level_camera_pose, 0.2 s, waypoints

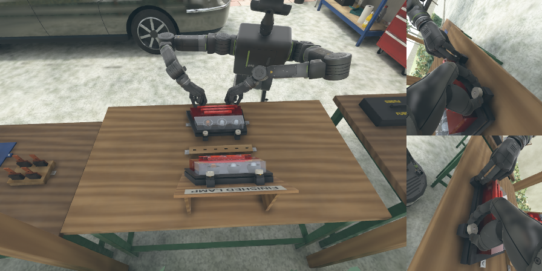R -33 736 816, 2 97 -24, 99 -5 -14, 14, tips 7 32 123, 24 58 124, 9 65 125, -10 41 57, -21 41 51. L 157 736 819, -8 97 -23, 99 5 -16, 16, tips 16 -30 124, 24 -61 125, 5 -60 125, -9 -41 58, -21 -40 52. Base. Camera 783, 0 77 63, 100 1 0
R492684454502597476599495486014t500500500i500500500m500500500r500500500l500500500 L539684455492597477599505484016t500500500i500500500m500500500r500500500l500500500 B500500500

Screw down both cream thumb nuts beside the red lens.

R491683454496597475594495465000t516536483i497486494m497479490r499501499l500501500 L539684454487597479594505465001t503466484i497518492m500518490r499499499l500500499
